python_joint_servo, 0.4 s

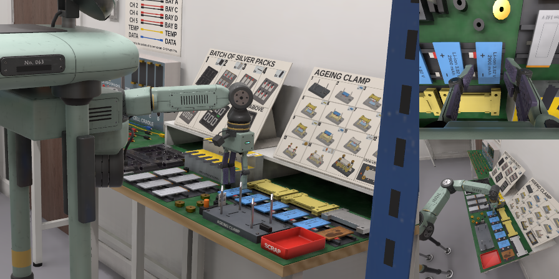R joints -60 99 85 96 81 95 146, 742 110 846, 0 0 -100, 4 100 0, 56. Torso joints 583. Base. Camera -547 -1298 1424, 63 74 -23, 77 -64 4
arm.servo_j([-1.056, 1.722, 1.476, 1.670, 1.410, 1.650, 2.553])
arm.gripper.move(0.056)
torso.move(0.583)
base.move(0.000, 0.000, 0.000)

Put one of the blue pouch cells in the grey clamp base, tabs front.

arm.servo_j([-1.058, 1.702, 1.499, 1.682, 1.433, 1.628, 2.548])
